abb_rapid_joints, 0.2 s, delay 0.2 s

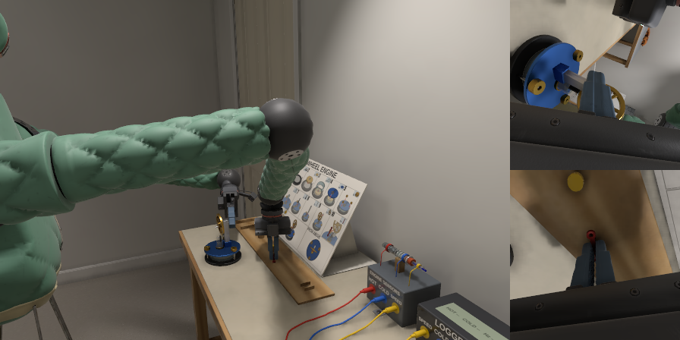R joints 98 10 -124 88 -79 65 6, 765 70 21, -5 -12 -99, 92 -40 0, 5. L joints 51 56 -64 104 129 -67 10, 671 182 108, -28 -84 -46, -15 -44 89, 0. Torso joints 689. Base. Camera 278 -965 615, 37 89 -26, 92 -40 -5
T_ROB_R: MoveAbsJ [98.3,9.8,-124.3,88.3,-78.7,65.1,6.0], vmax, fine, tool0;
T_ROB_R: g_MoveTo 4.7;
T_ROB_L: MoveAbsJ [51.3,56.3,-64.2,104.4,128.6,-66.6,10.0], vmax, fine, tool0;
T_ROB_L: g_MoveTo 0.0;
Set_torso [689.0];
Set_base [0.0,0.0,0.0];

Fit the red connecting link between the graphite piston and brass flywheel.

T_ROB_R: MoveAbsJ [104.5,10.5,-124.8,94.4,-81.6,63.2,17.0], vmax, fine, tool0;
T_ROB_R: g_MoveTo 0.0;
T_ROB_L: MoveAbsJ [51.2,56.4,-64.2,104.6,128.5,-66.6,10.0], vmax, fine, tool0;
